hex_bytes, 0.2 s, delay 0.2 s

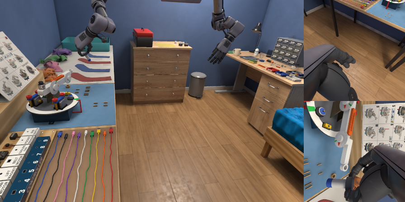R -386 281 1118, -19 73 66, -79 28 -54, 12, tips 15 27 124, 22 63 125, 5 45 63, -12 43 55, -28 40 51. L 433 300 1293, -36 81 47, 39 -32 86, 96, tips 15 12 123, 26 -105 124, 5 -106 125, -16 -106 122, -40 -102 103. Base. Camera 568, 2 46 89, 100 -5 0

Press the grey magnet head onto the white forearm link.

7879A1939757782A2AFFF800800800800800800800800800800800800800800800800800800800800800000800800800800800800800800800800800800800800800800800800
